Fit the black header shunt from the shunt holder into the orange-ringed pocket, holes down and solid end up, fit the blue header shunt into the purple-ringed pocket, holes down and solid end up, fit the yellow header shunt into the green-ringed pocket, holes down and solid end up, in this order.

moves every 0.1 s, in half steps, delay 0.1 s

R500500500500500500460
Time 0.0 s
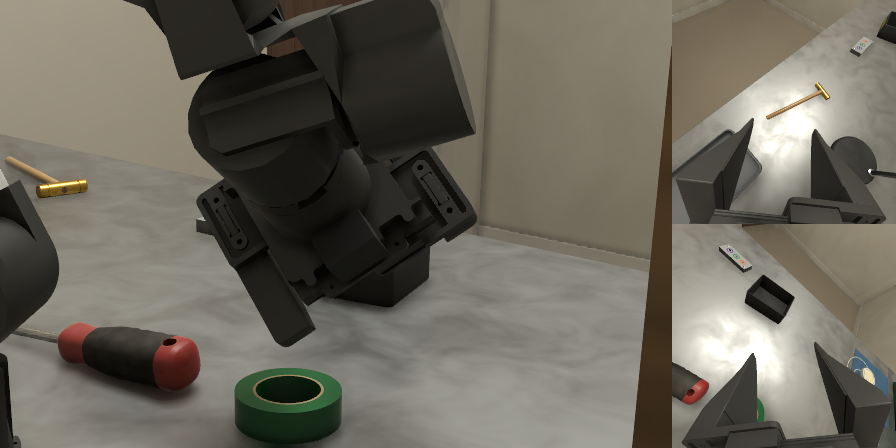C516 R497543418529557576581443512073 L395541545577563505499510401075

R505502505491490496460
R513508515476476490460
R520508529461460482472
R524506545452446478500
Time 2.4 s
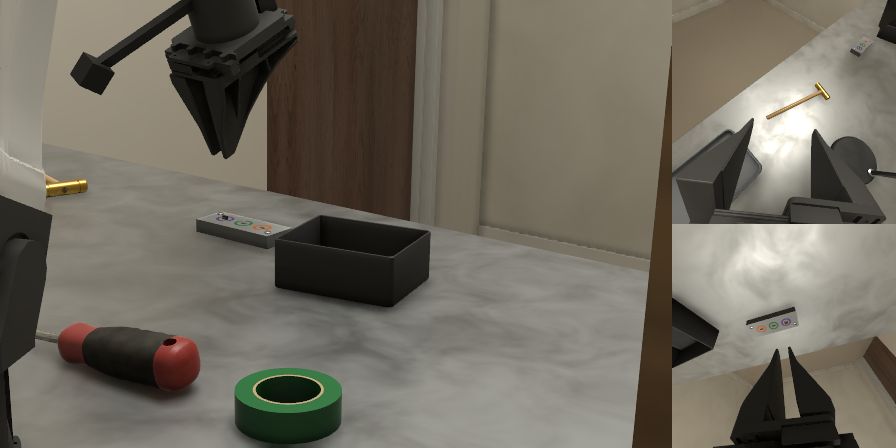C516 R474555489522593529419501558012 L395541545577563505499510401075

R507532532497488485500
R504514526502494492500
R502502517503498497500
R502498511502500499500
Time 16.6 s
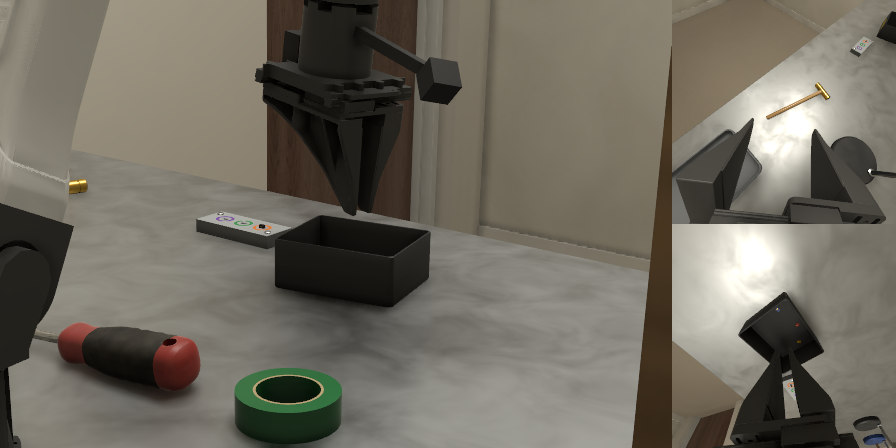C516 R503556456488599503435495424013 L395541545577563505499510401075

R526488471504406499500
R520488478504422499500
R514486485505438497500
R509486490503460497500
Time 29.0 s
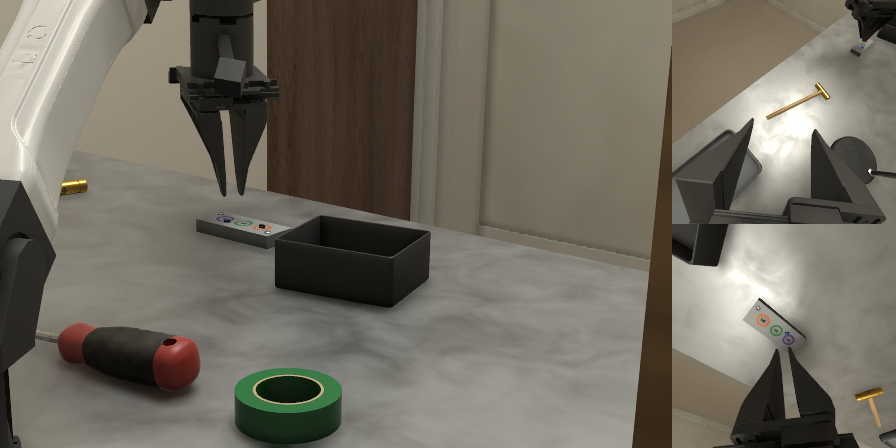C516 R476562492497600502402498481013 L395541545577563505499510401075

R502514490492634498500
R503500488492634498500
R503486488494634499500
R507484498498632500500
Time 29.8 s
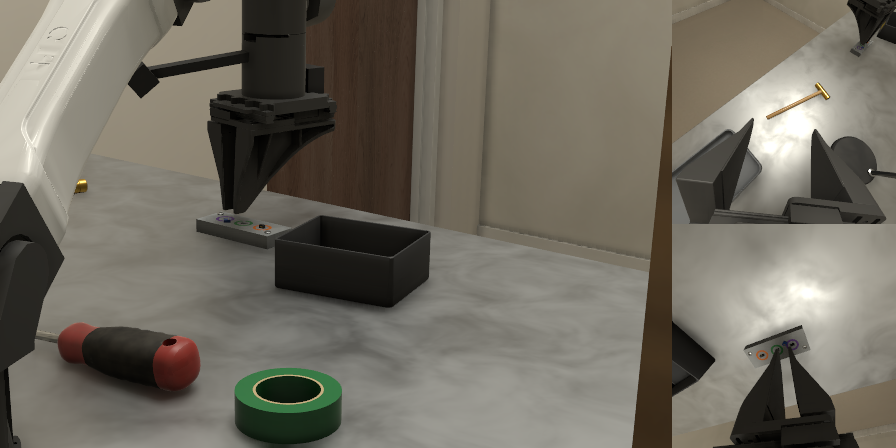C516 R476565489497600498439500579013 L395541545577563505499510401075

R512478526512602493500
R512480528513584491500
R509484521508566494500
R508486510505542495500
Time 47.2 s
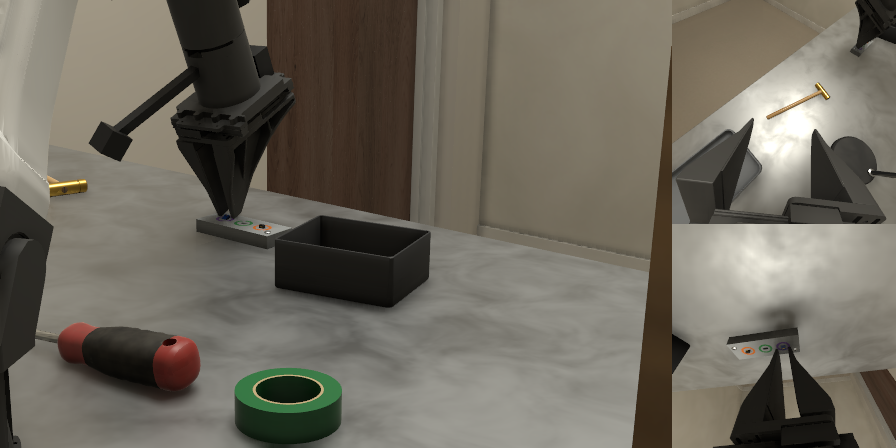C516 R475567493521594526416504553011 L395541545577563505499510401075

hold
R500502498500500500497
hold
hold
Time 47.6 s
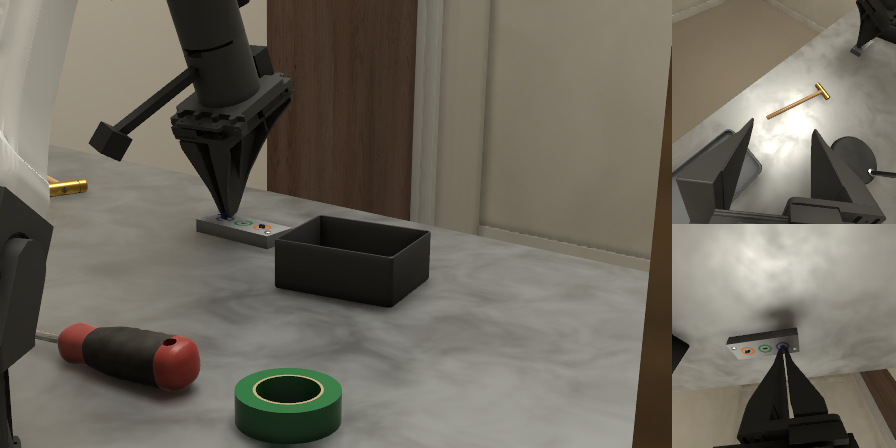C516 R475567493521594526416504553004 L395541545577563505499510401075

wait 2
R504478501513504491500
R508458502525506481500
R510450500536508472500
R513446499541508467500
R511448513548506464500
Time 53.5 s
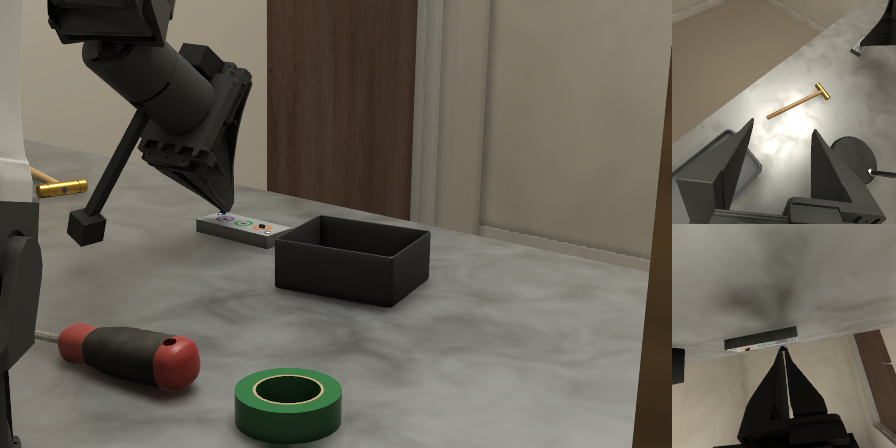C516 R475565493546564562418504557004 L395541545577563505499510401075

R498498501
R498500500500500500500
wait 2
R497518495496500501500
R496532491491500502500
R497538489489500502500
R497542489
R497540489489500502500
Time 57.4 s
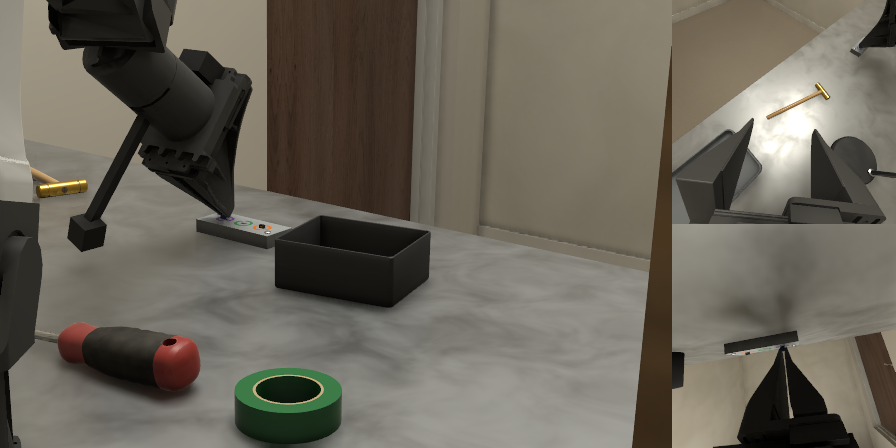C516 R475567493547564561418505558004 L395541545577563505499510401075

R506490510507502498500
R501496504502500499500
R498500501500500500500
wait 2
R500500502501502502500
R500500502503504503500
R502500500
R502500500502502500500
hold
R500500500500500500500
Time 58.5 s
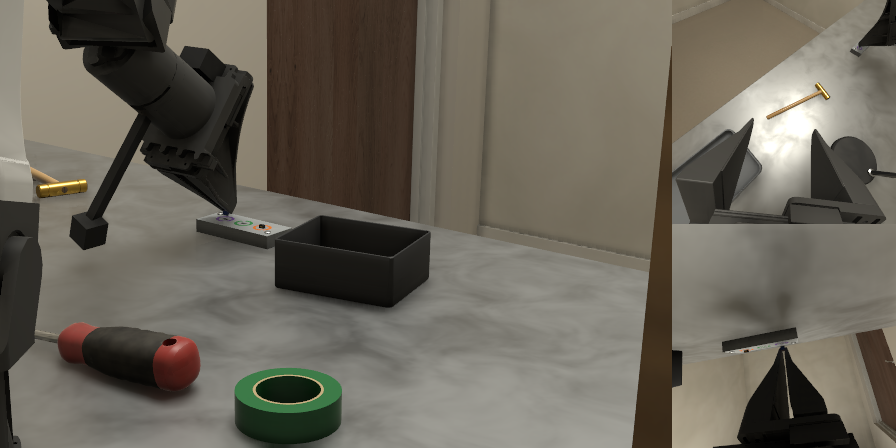C516 R476566494547563561419504558004 L395541545577563505499510401075

hold
hold
R501518494496500501500
R500532490491500502500
R499538487489500502500
R499540487
R499536487489500502500
hold
R500520492494500501500
R501510496498500501500
R501508496
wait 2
R500504498498500500510
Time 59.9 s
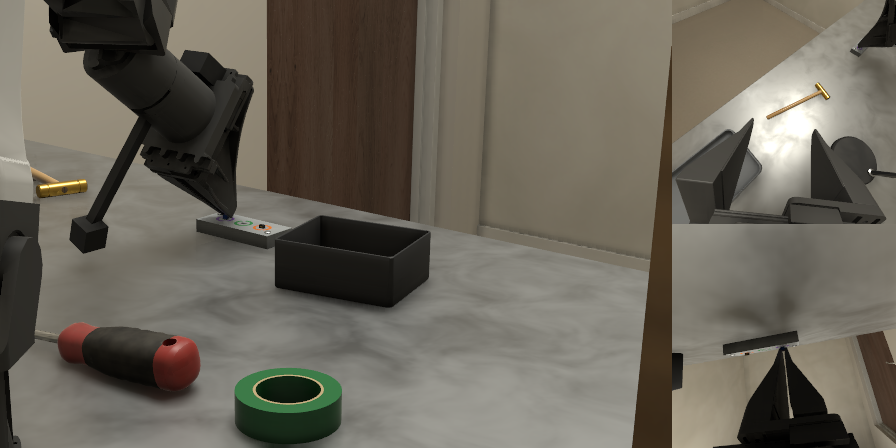C516 R476567494547564561419505558004 L395541545577563505499510401075

R502502499500500500509
hold
R502502499
hold
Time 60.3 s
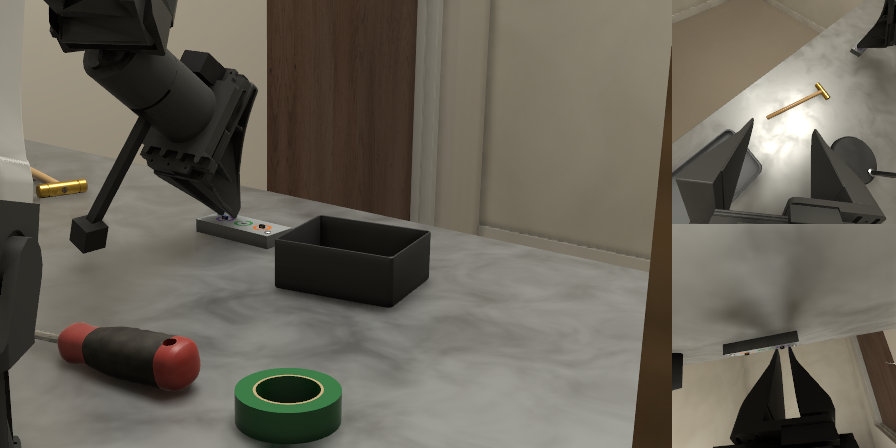C516 R476567494547564561419505558013 L395541545577563505499510401075

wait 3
R513458497505514503500
R522420493510528509500
R530400485510544517500
R539390476511558521500
R541396469510566527500
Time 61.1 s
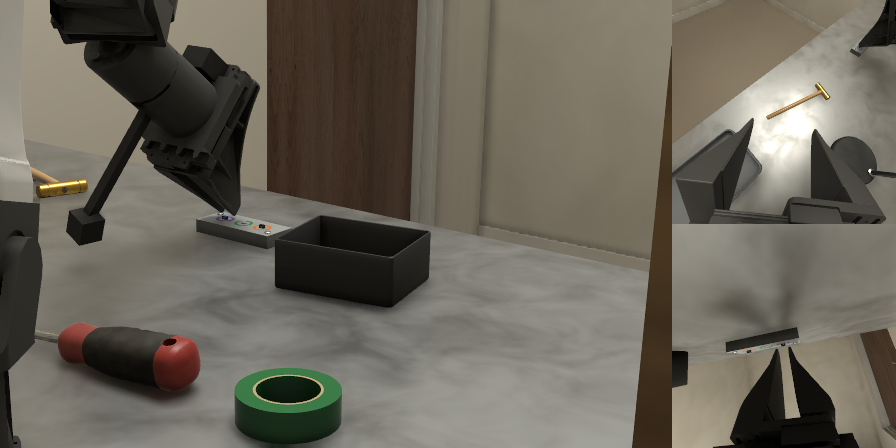C516 R477562493549565558423501564013 L395541545577563505499510401075

R534428453505568532500
R527476432491570539500
R519512420481572545500
R515524413479574551500
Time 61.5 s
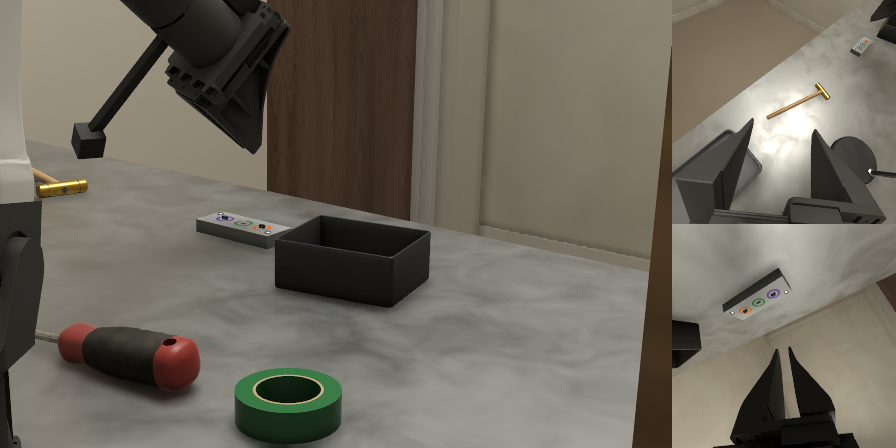C516 R482552491554570547444488582013 L395541545577563505499510401075

R514528415481578553500
R514534415482580555500
R512534415484582558500
R512528418486584556500
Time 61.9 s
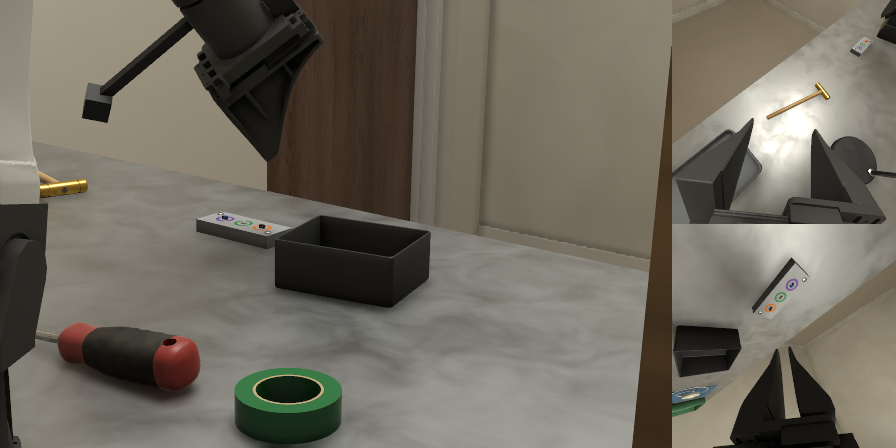C516 R486553480549584523480485597013 L395541545577563505499510401075

R514518423489584555500
R515512428490586551500
R515510430490586551500
R517510430490586549500
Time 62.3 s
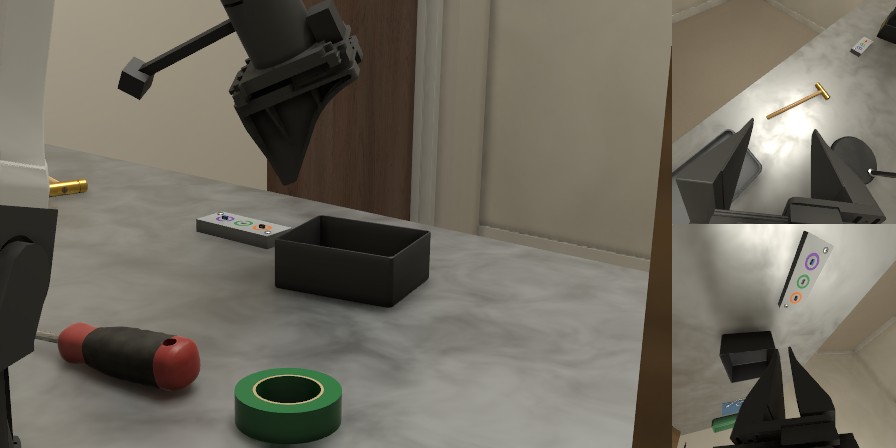C516 R491554472538592507515487598013 L395541545577563505499510401075

R515508432490586549500
R515508432490584549500
R513506437491582547500
R513506446492574541500
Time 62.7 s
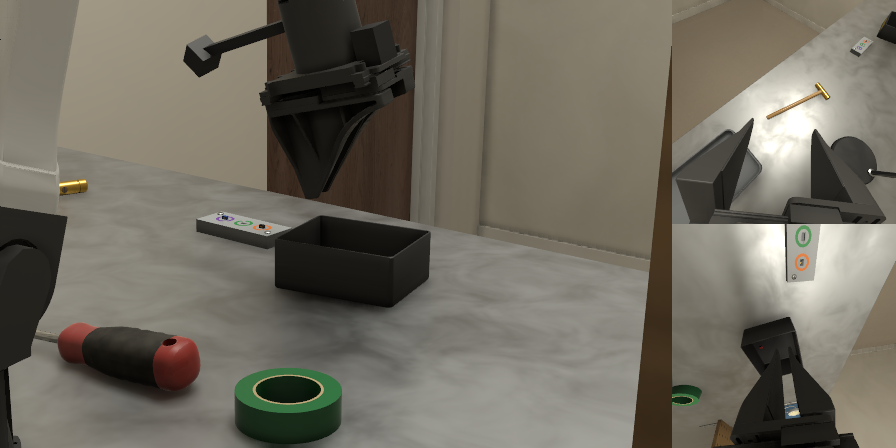C516 R495555462519598493551496586013 L395541545577563505499510401075

R513504456494562534500
R513504470496546524500
R514504483498532516500
R514504495500518508500
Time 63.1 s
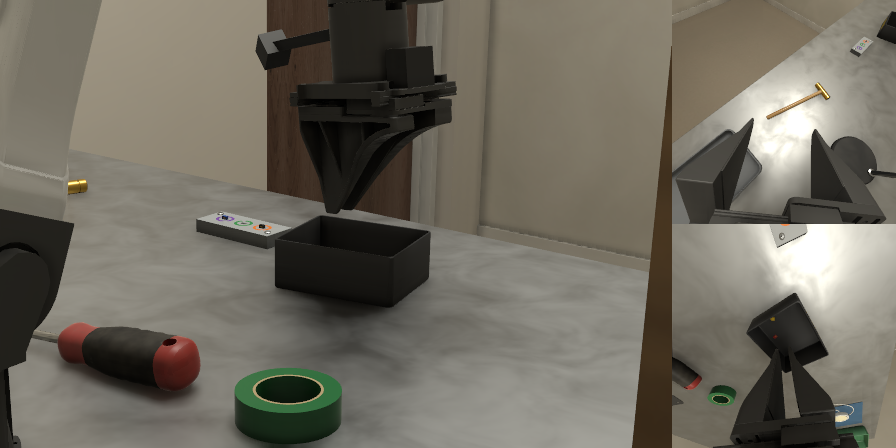C516 R498556455503599487572507569013 L395541545577563505499510401075

R512504503501508504500
R507504504501502502500
R503502505502500500500
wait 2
R492522517502504500500
R483542529503506503500
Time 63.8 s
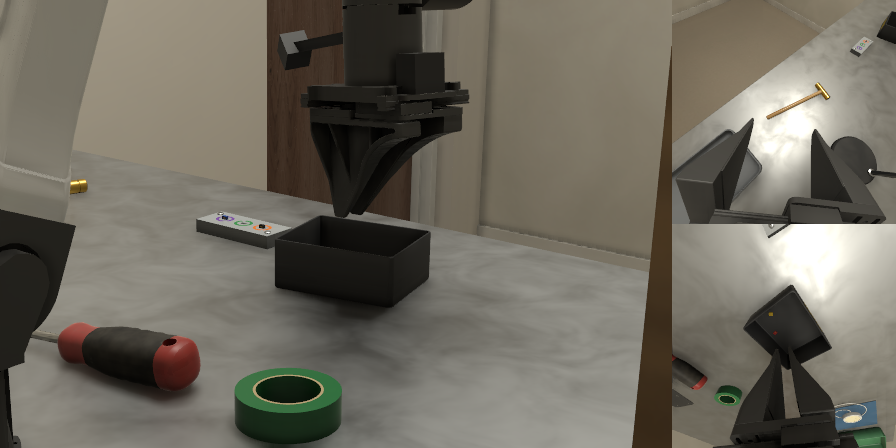C516 R499556455502599487574507566013 L395541545577563505499510401075

R473558537505508503500
R464570539
R461572534503504505500
R468566529505502503500
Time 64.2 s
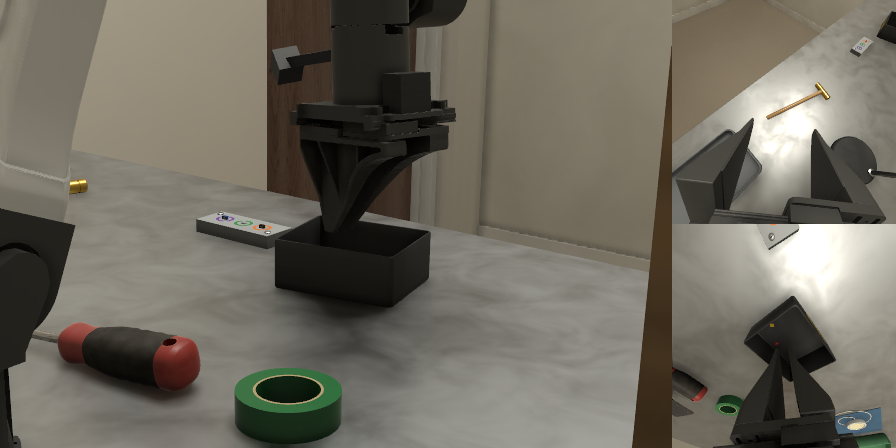C516 R496562458501599488575507566013 L395541545577563505499510401075

R482546524508500500500
R489530518509500498500
R495514513509500498500
R494504509
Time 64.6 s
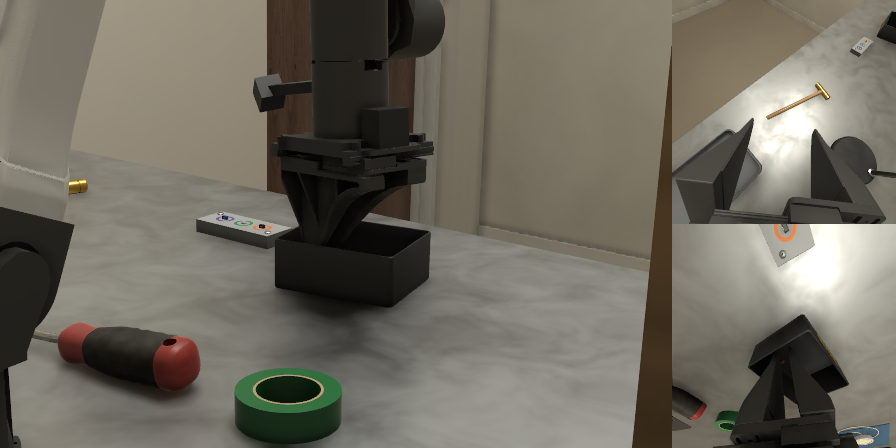C516 R494567459501599490575506566013 L395541545577563505499510401075

R491498504504500499500
R490496500504500501500
R492496498502500500500
R496496499500498502500
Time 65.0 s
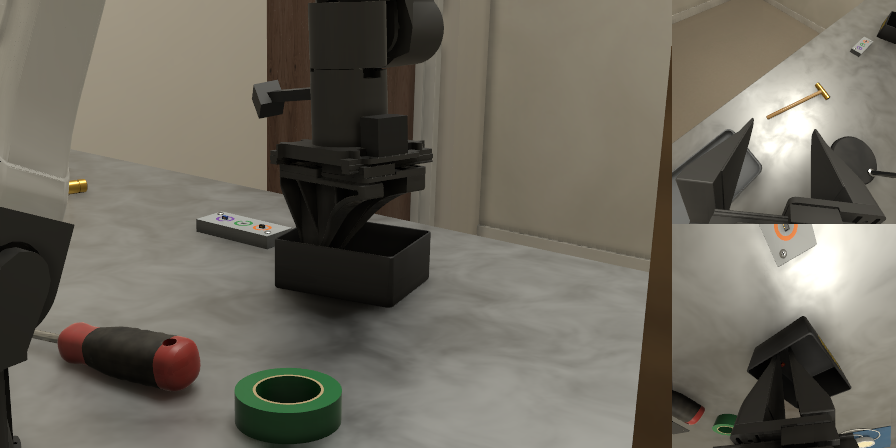C516 R493567459501599490575506566013 L395541545577563505499510401075

R496496499
hold
hold
R490496498501500506500
R483496496498500510500
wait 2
R494498501499500504500
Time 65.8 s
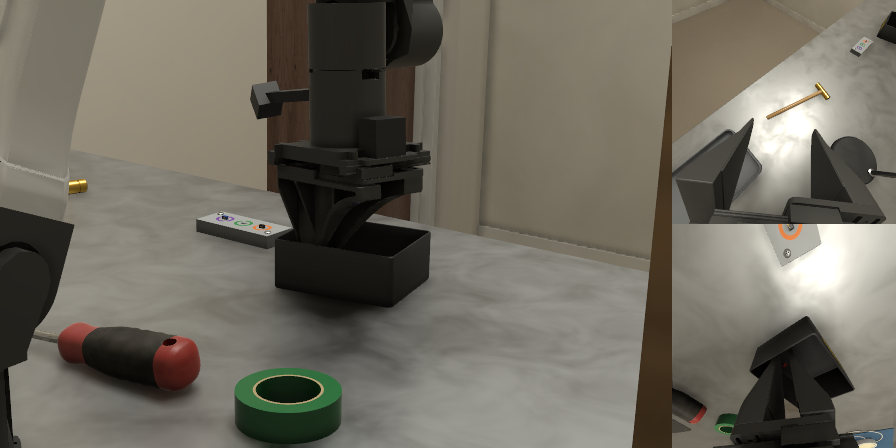C516 R492567458499599489575508566013 L395541545577563505499510401075

R501498504502500500500
R505498505502500499500
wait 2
R503498505500506498500
R503500505500512498500
R503500505500514498500
hold
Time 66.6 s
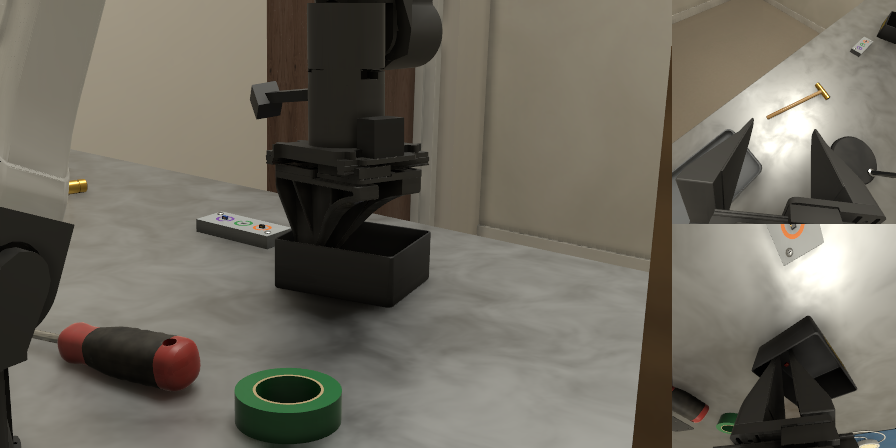C516 R493567458499599489576508564013 L395541545577563505499510401075

hold
hold
R500498502500502500500
R500498500500500500500
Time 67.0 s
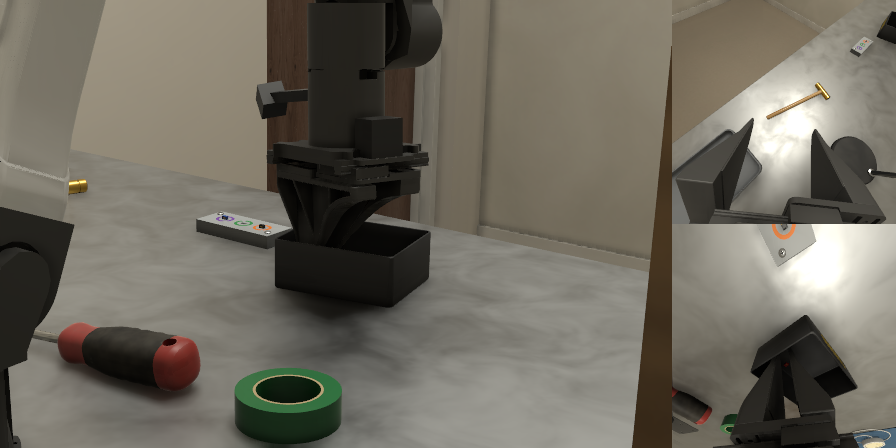C516 R493567458499599489578508562013 L395541545577563505499510401075

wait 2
R497512497497500503500
R495524495493500504500
R494530492490500506500
R494532492
R494532490490500506500
R496526493
R495522495493500504500
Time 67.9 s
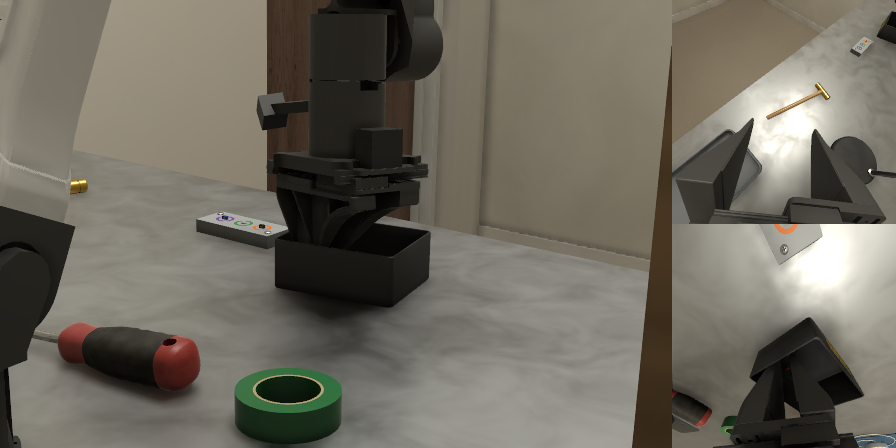C516 R492570458498599486578510562013 L395541545577563505499510401075

hold
R497514495495500503500
R499506498498500501500
R500504498
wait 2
R500502500500500500497
R500500500
R500500500500500500497
hold
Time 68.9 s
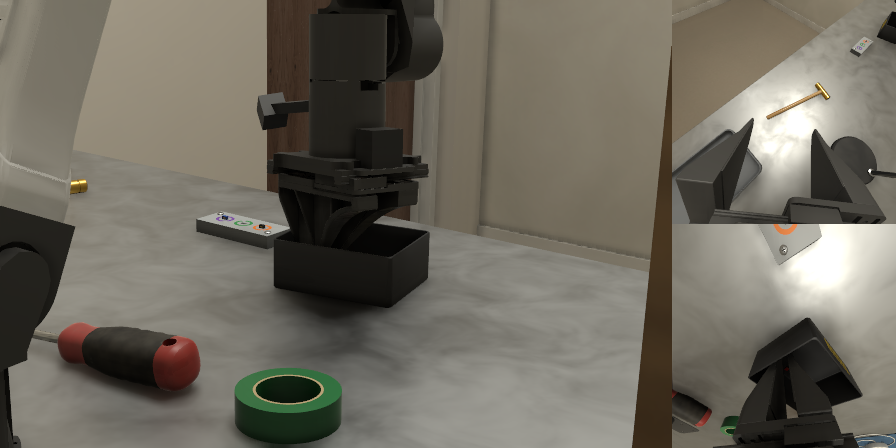C516 R492570458498599486578510562005 L395541545577563505499510401075

hold
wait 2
R508456500500494498496
R516416502503486497500
R521392505500468500500
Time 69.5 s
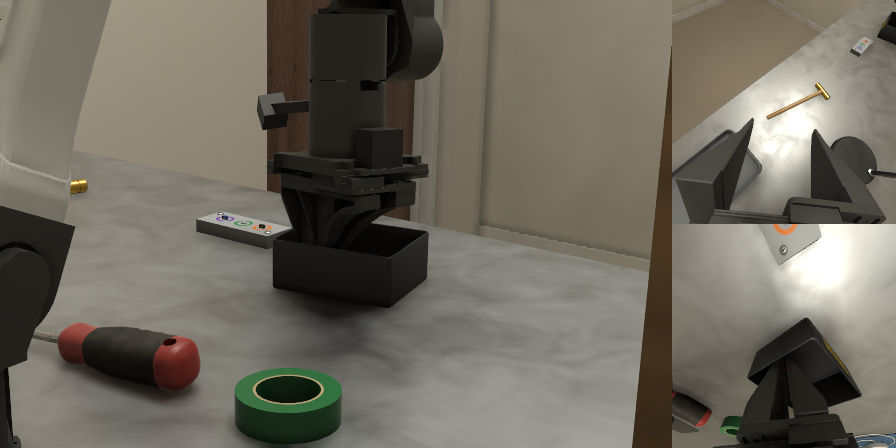C516 R492569458498599486578511562005 L395541545577563505499510401075

R522386510497448503500
R507416512495422505500
R485462513490400508500
R467506510485382513500
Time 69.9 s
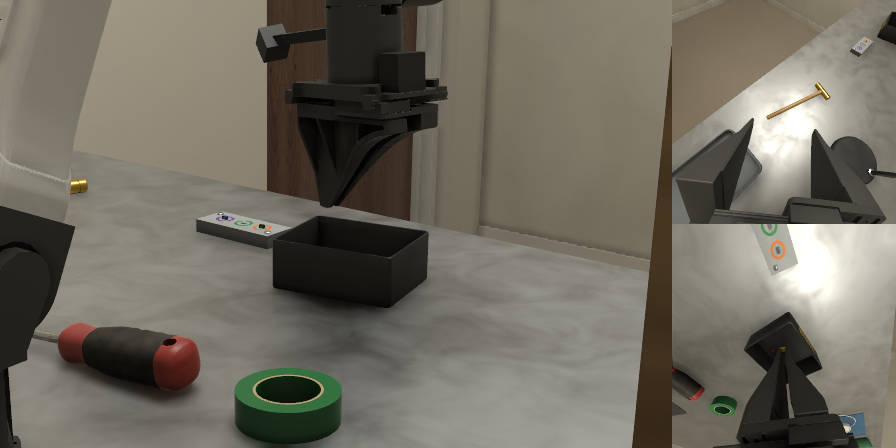C516 R497552464504600493564503576005 L395541545577563505499510401075

R458526512484372515500
R458520521490366514500
R465508526497364512500
R471500528501364513500
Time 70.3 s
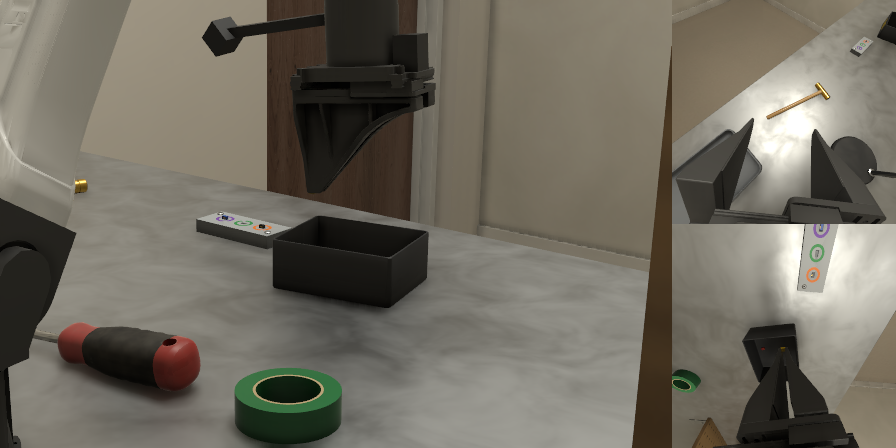C516 R492555467505599484514515598005 L395541545577563505499510401075

R473502528503364513500
R473506526501364515500
R472510524499364514500
R469512525498364516500
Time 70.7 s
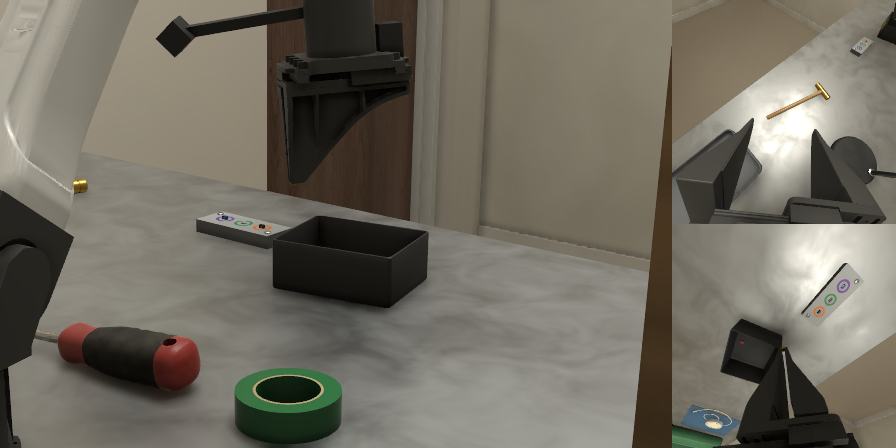C516 R489554473505600495462507592005 L395541545577563505499510401075

R467512525499364514500
R467512527501364515500
R467512527501364515500
R468512531501364515500
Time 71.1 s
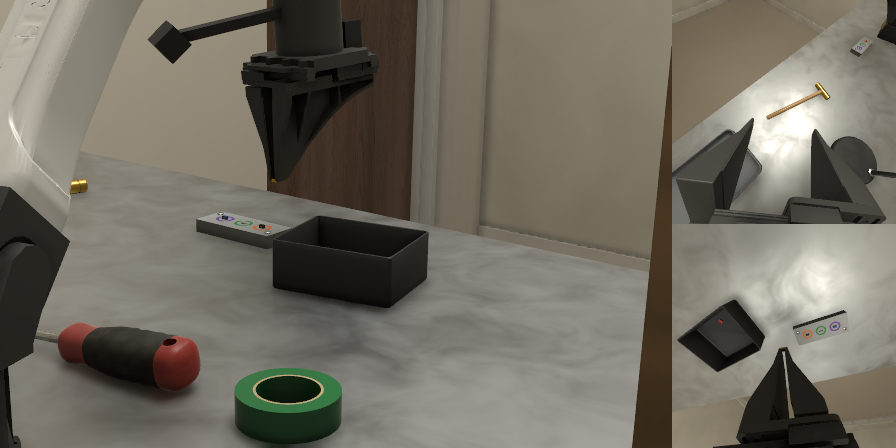C516 R485554477504600498418504557005 L395541545577563505499510401075

R470514538501364513500
R470524546502366511500
R473538553504370509500
R477562554502384507500
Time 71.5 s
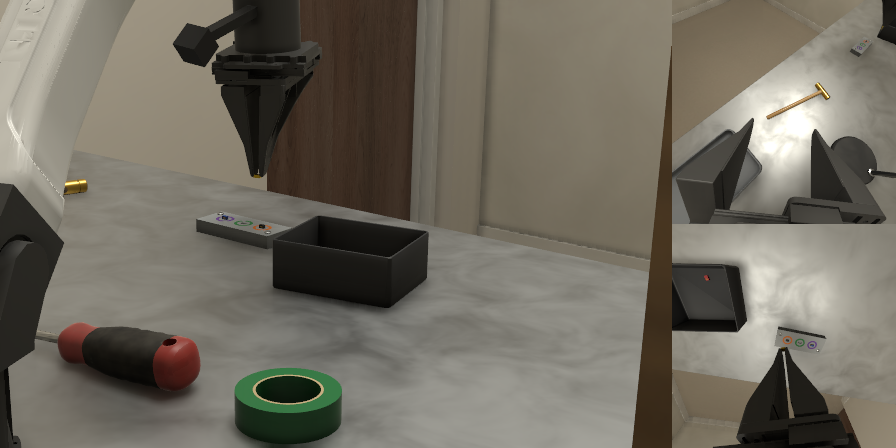C516 R481555482501600502400501503005 L395541545577563505499510401075

R482584549501404504500
R488586540499428504500
R490578526497450503500
R487560509493470504500
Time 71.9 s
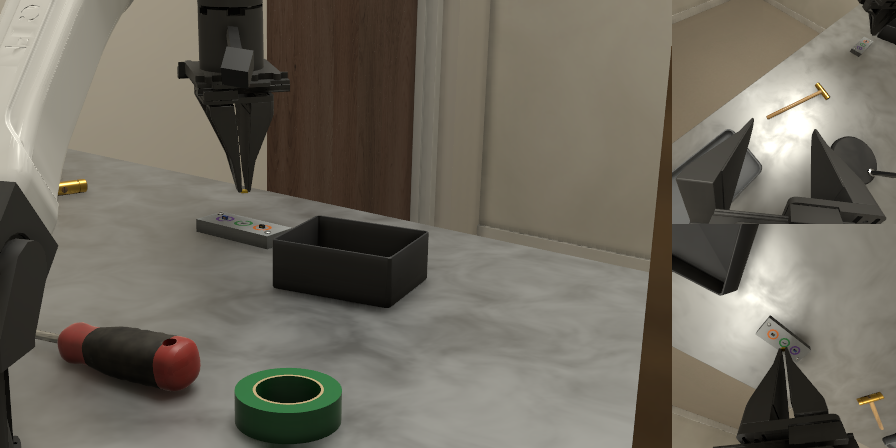C516 R478561488499600502407499463005 L395541545577563505499510401075

R488538499493486504500
R492518498495494503500
R497506497498500501500
R497504497
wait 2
R489502493497500505500
R482500489495500511500
R481500487
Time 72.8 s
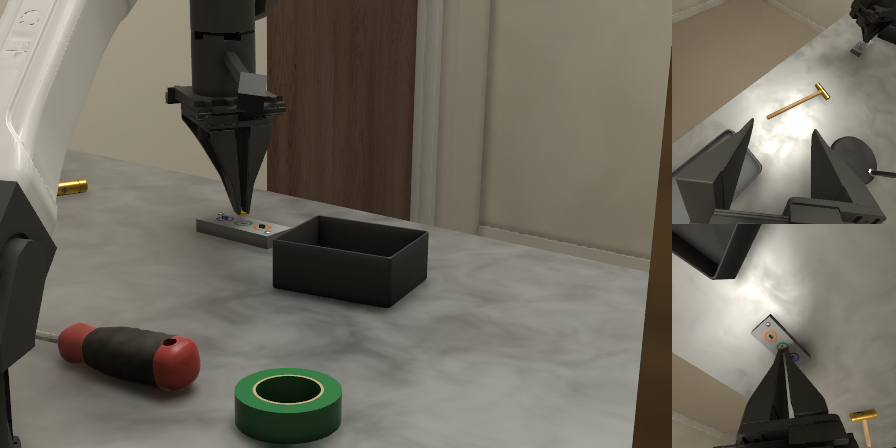C516 R478565488498600500410498456005 L395541545577563505499510401075

R482500489
R491500496499500506500
R500500500500500500500
R501500502
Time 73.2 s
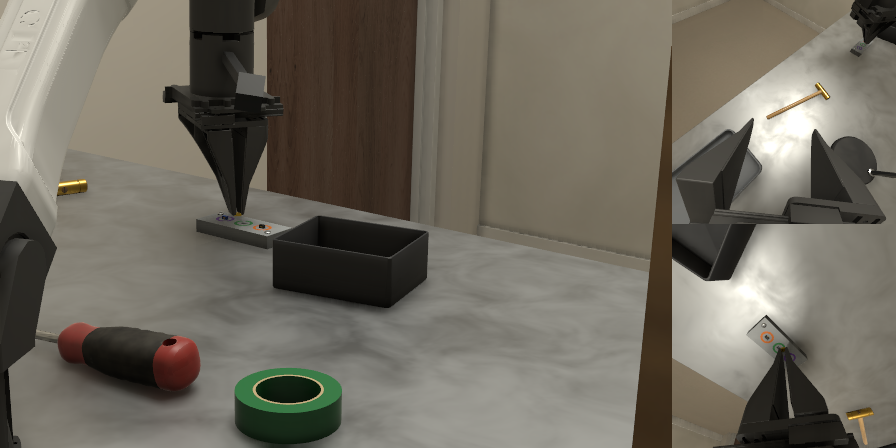C516 R477565488496600499410496456005 L395541545577563505499510401075

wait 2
R501516496496500501500
R499530494491500502500
R500536492
R498540491489500502500
R498542491
R498538491489500502500
R498534493491500502500
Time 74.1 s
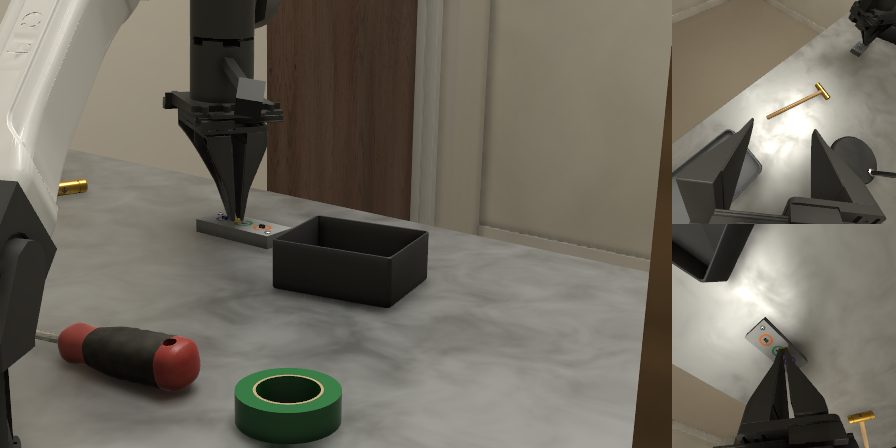C516 R477567487496600498410495457005 L395541545577563505499510401075

R498528493
R499518496496500501500
R499510498498500501500
R498508500
hold
R498508500
hold
R500506500500500500510
R500496502502500500508
R499486504504500499500
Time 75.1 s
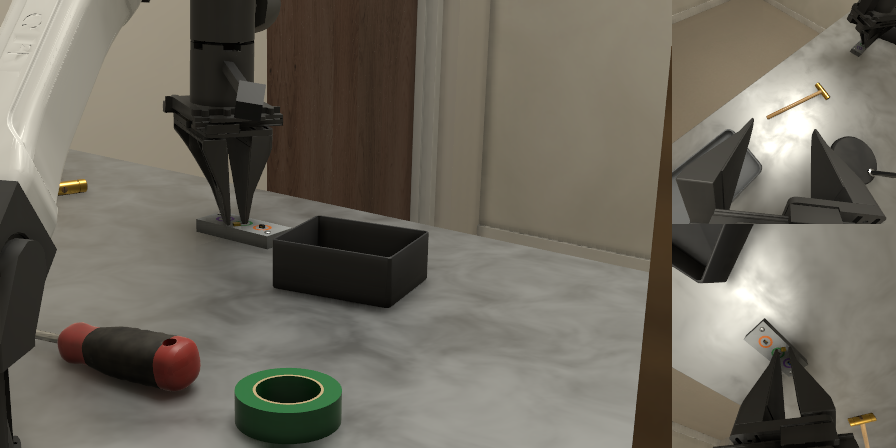C516 R477567487495600498410495457013 L395541545577563505499510401075

R499484504
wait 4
R500476498498516500500
R501470494494536499500
R506470501497562497500
R508486508499584498500
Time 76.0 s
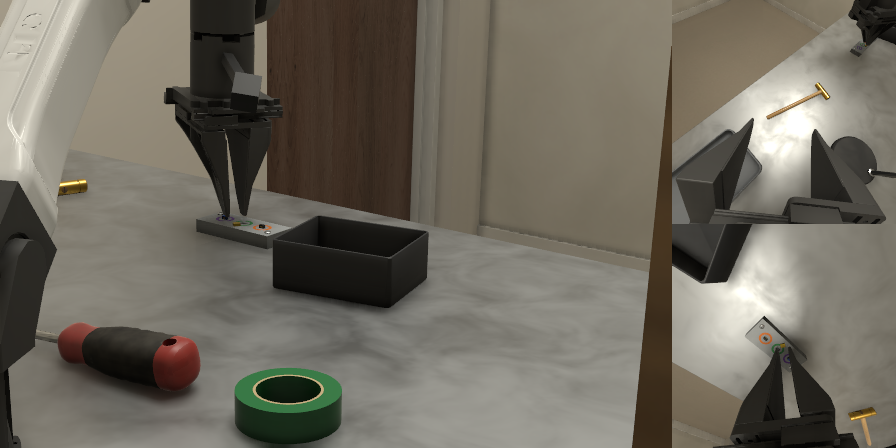C516 R477562489496600500407497464013 L395541545577563505499510401075

R509512496492602498500
R510528484487614501500
R507528481485620503500
R504518484487622501500
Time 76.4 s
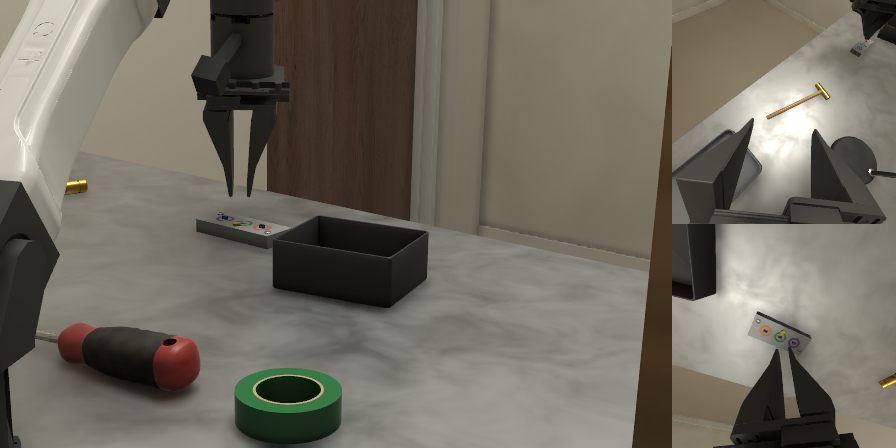C516 R478562489497600501400497506013 L395541545577563505499510401075

R501498486490624500500
R499484487492624498500
R502486499496624499500
R506488508500620498500
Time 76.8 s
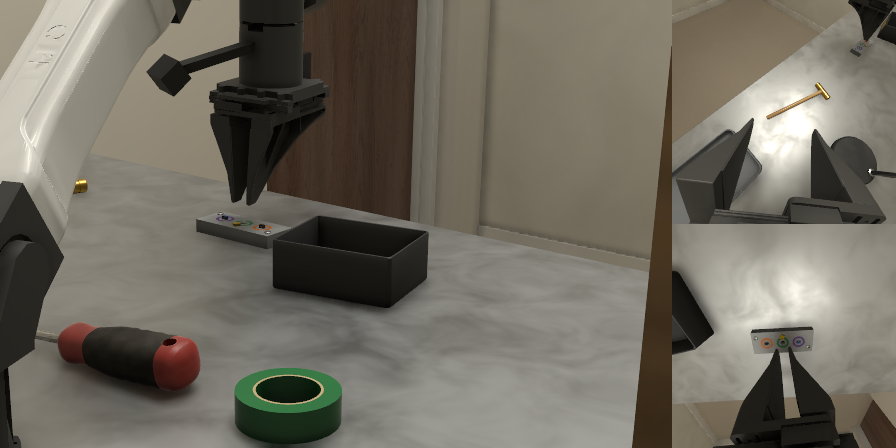C516 R479563488496600500416497554013 L395541545577563505499510401075

R509488513505610497500
R511482521510596494500
R511480523510576492500
R511482521510558494500
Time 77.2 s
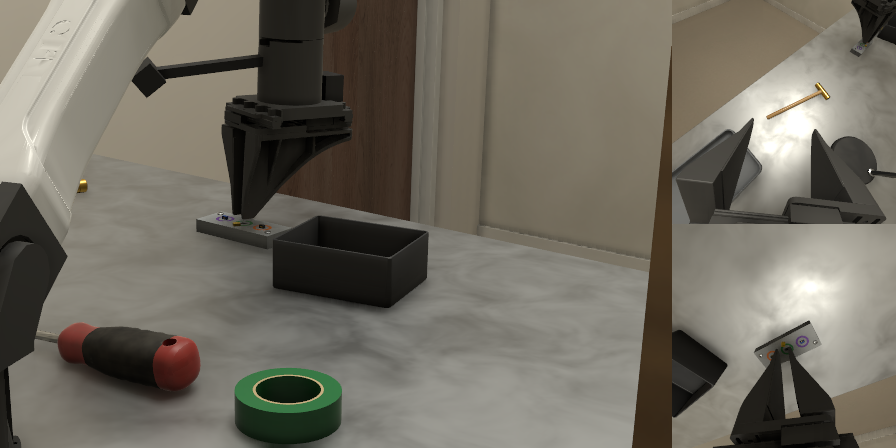C516 R479564487495600498449499586013 L395541545577563505499510401075

R509482513505536495500
R508484502503518497500
R503488495500506498500
R499494494498502500500
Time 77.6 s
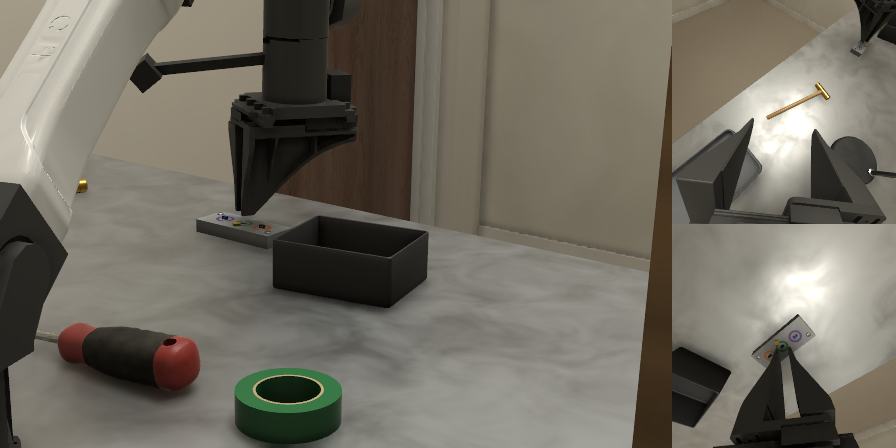C516 R478565488496600499457499590013 L395541545577563505499510401075

R499496494498500500500
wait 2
R504496484494500499500
R506498477489500495500
R506498475
R505498479
R503498488494500499500
